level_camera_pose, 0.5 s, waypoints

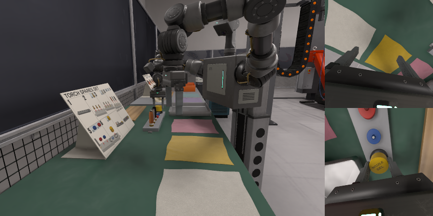R -36 282 1247, 0 100 0, -99 0 11, 48. L 35 133 584, 0 100 0, -22 0 98, 110. Base. Camera 349, -1 23 97, 100 3 0
R491571562500600500401500511048 L509533396500600500478500598110 B500500500

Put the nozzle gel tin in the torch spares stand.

R491572562500600499401500511039
